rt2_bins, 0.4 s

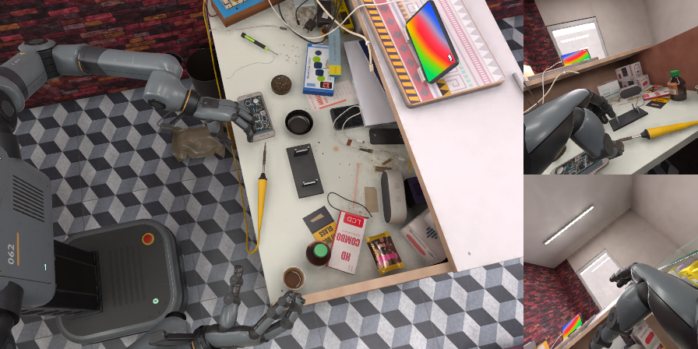R 540 -207 314, 62 78 8, 68 -59 43, 96, tips 17 -13 122, 29 106 124, 6 107 125, -18 107 121. L 558 176 109, 34 -42 -84, -91 8 -41, 44, tips 17 -17 123, 26 -77 124, 6 -77 125, -15 -77 121. Camera 531 -257 1033, 6 33 -94, 98 -21 -1

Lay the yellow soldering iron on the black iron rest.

0 128 128 128 128 128 128 0 128 128 128 128 128 128 128 128 128 128 128 128 152 89 100 163 132 114 138 128 128 128 128 128 128 128 128 128 128 128 128
